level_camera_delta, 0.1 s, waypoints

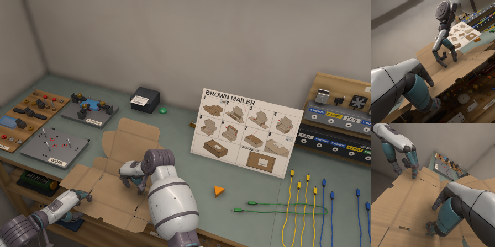R -176 986 691, -1 100 1, -84 -1 54, 23, tips 21 27 153, 22 88 155, 9 54 93. L -354 998 610, 28 85 46, -44 53 -72, 24, tips 21 -27 154, 22 -89 155, 9 -54 93. Base. Camera 1009, 2 68 74, 100 -3 0

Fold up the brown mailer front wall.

R501515499499500499501t500500501i500502501m500500500 L504492510498498503499t500499500i501500499m500500499 B500500500
